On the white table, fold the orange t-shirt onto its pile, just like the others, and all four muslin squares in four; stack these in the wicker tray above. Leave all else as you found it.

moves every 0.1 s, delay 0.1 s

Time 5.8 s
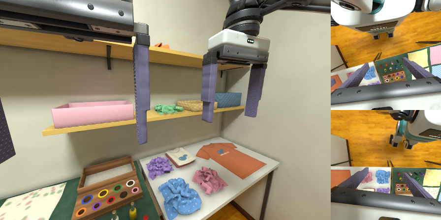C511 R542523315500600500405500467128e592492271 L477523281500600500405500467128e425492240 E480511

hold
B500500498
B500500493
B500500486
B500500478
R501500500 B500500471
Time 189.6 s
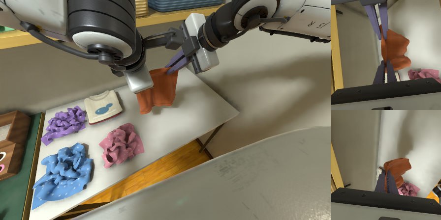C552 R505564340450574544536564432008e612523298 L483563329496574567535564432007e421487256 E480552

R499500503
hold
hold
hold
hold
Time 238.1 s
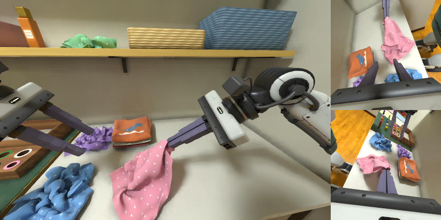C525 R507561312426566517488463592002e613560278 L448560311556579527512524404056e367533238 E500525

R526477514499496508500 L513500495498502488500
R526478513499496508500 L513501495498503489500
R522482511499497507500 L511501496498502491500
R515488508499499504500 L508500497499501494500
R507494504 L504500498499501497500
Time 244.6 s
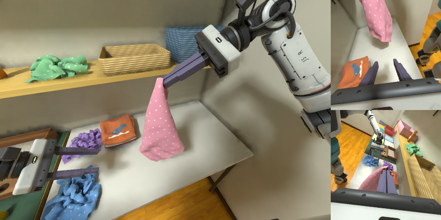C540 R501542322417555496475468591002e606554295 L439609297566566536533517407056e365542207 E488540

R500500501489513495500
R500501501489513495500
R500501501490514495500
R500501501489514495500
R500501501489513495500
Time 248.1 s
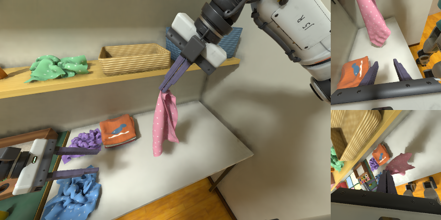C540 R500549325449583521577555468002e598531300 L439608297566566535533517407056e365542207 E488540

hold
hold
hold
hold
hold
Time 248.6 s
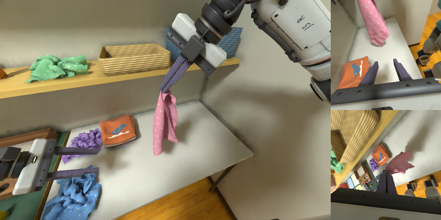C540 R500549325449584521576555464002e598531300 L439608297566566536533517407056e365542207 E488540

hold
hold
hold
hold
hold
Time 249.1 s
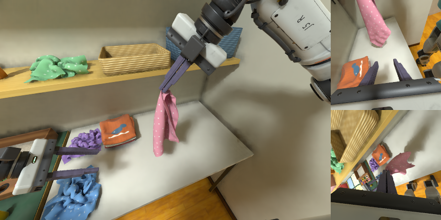C540 R500549325449584521576555464002e598531300 L439608297566566536533517407056e365542207 E488540

hold
hold
hold
hold
hold
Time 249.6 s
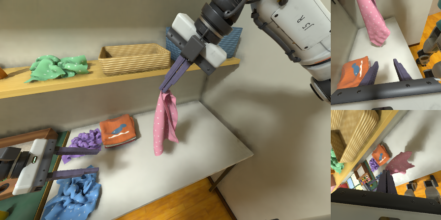C540 R500549325449584521576555464002e598531300 L439608297566566536533517407056e365542207 E488540

hold
hold
hold
hold
hold
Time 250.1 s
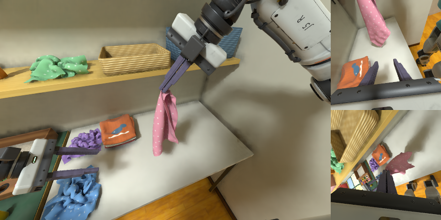C540 R500549325449584521576555464002e598531300 L439608297566566536533517407056e365542207 E488540

hold
hold
hold
hold
hold
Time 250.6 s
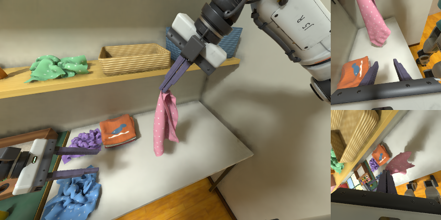C540 R500549325449584521576555464002e598531300 L439608297566566536533517407056e365542207 E488540

hold
hold
hold
hold
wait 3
R500500501499504500500 L502500501499499499500
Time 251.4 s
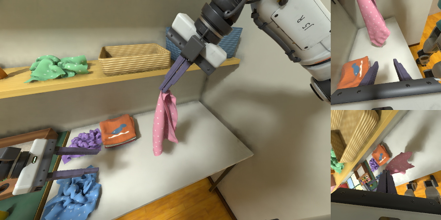C540 R500549325449584521576555464002e598531300 L439608297566566536533517407056e365542207 E488540

R501500502498507499500 L504500502499497499500
R501501503498510498500 L507500503498496498500
R502501505497513498500 L509499503497495498500
R502501507497514498500 L511500504497495498500
R502501507497513498500 L512500505497495497500e499499508
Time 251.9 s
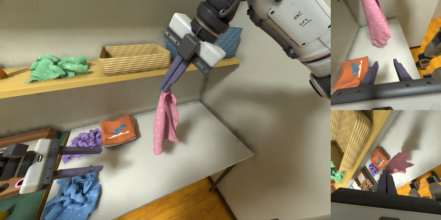C540 R501549327455586526569551449002e597529300 L442608298566565537539513409056e365541209 E488540

R503502507497513497500 L514500504497495497500e500503510
R503502507496514497500 L515500504497494498500e500501509
R503502508496514498500 L515500505497494498500e500500511
R503501509497513498500 L516499506497495497494e501500514
R503501509497513498500 L517499506497495497500e501499515
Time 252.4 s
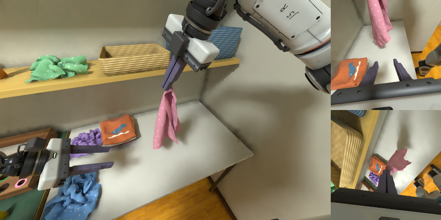C540 R503550331467589530555544429002e592525302 L450608301565565540549505413056e366541215 E488540

R503502509497513497500 L517500506497494498488e502499517
R503502509498513496500 L518501507498494498500e501500516
R504502510499512496500 L519500508500494498500e502501517
R504502511500512495500 L520500508501494499500
R505502512500512494500 L523500508501495499500
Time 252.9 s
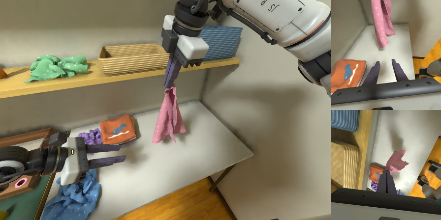C540 R505551336480592533539538416002e586521303 L461608305562564545558500419044e367541224 E488540

R504502513500511494500e486488500 L525500509501495498500
R504503513500510494500e488484497 L525500509501494498500
R504502510500509496500e490488498 L520499507501495499500
R503500507500506497500e492495500 L513499505501497499500
R501500504e496498500 L507499503
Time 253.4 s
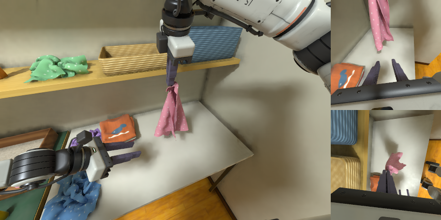C540 R507553343496594534526534409002e579515303 L473609309560562551565500424044e370546237 E488540

L502500501500499500500
hold
hold
hold
hold
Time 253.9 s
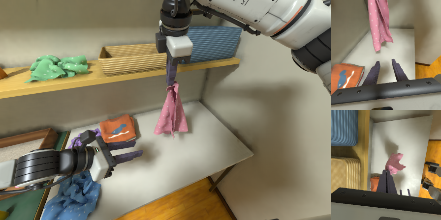C540 R507553343498594534525534409002e577514303 L474608309559562552566500425044e371547238 E488540

R500500500500501500500
hold
hold
hold
hold
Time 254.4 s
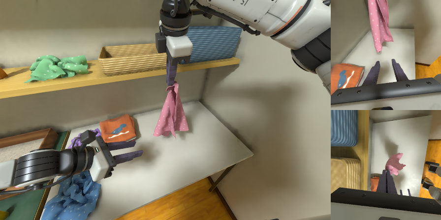C540 R507553343498594534525534409002e577514303 L474608309559562552566500425044e371547238 E488540

hold
hold
hold
hold
hold
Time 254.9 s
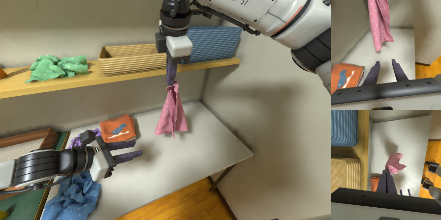C540 R507553343498594534525534409002e577514303 L474608309559562552566500425044e371547238 E488540

hold
hold
hold
hold
hold
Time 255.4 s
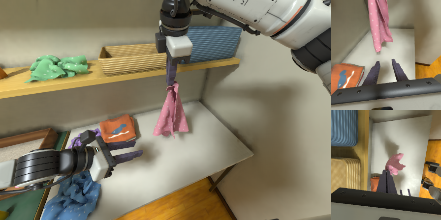C540 R507553343498594534525534409002e577514303 L474608309559562552566500425044e371547238 E488540

hold
hold
hold
hold
hold
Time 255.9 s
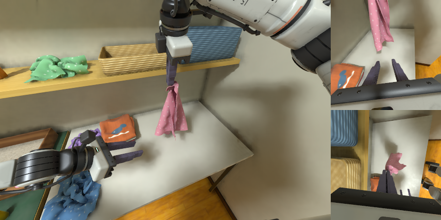C540 R507553343498594534525534409002e577514303 L474608309559562552566500425044e371547238 E488540

hold
hold
hold
hold
hold
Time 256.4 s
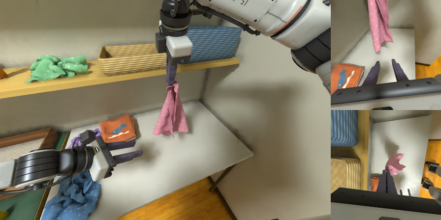C540 R507553343498594534525534409002e577514303 L474608309559562552566500425044e371547238 E488540

hold
hold
hold
hold
hold
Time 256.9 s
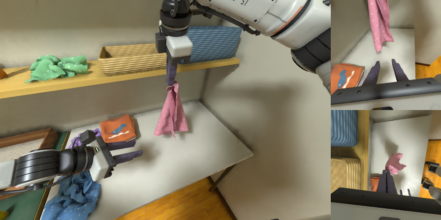C540 R507553343498594534525534409002e577514303 L474608309559562552566500425044e371547238 E488540

hold
hold
hold
hold
hold
hold
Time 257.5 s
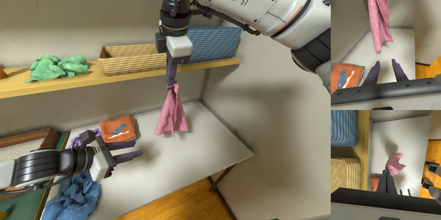C540 R507553343498594534525534409002e577514303 L474608309559562552566500425044e371547238 E488540

hold
hold
hold
hold
hold
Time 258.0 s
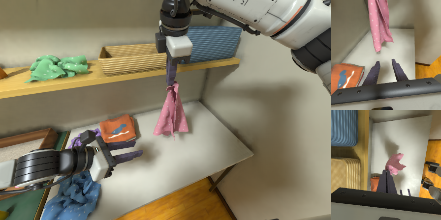C540 R507553343498594534525534409002e577514303 L474608309559562552566500425044e371547238 E488540

hold
hold
hold
hold
hold
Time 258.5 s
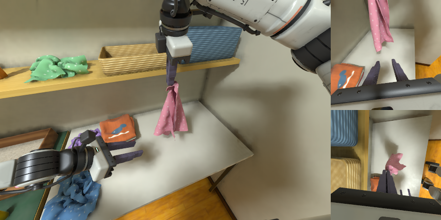C540 R507553343498594534525534409002e577514303 L474608309559562552566500425044e371547238 E488540

hold
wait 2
L508502500499497501500
L517504500498494501500
L524505500498491501500
L529505501498489502500e524524538
